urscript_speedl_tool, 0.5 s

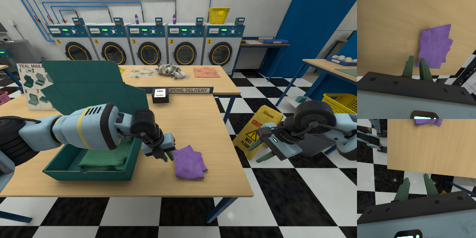R 293 401 246, -25 97 7, -33 -16 93, 37. L -41 446 256, 30 95 0, 95 -30 6, 17. Base. Head 0 42. Camera 514, 0 67 74, 100 0 0

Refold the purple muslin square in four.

speedl(in_tool([0.022, 0.015, 0.008, 0.02, -0.01, 0.05]), a=5) # right
rq_move(174) # right
speedl(in_tool([-0.009, 0.005, -0.006, -0.02, 0.00, -0.17]), a=5) # left
rq_move(217) # left
set_base([0.000, 0.000, 0.000])
set_head([0.00, 0.00])
